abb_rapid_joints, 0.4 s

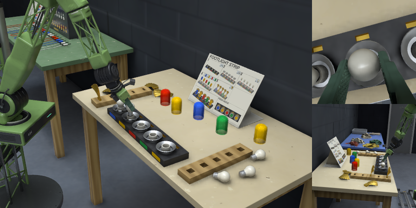R joints 1 24 134 91 21 -132, 682 79 97, 35 35 -87, 70 -72 0, 43. Torso joints 547. Base. Camera 1202 -1546 959, -21 87 -44, 97 23 0
MoveAbsJ [0.6,24.1,134.3,91.2,20.8,-132.1], vmax, fine, tool0;
g_MoveTo 43.0;
Set_torso [546.6];
Set_base [0.0,0.0,0.0];

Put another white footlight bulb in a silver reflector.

MoveAbsJ [0.6,25.1,134.7,95.0,20.9,-136.1], vmax, fine, tool0;
g_MoveTo 41.0;
Set_base [0.0,-0.2,0.0];
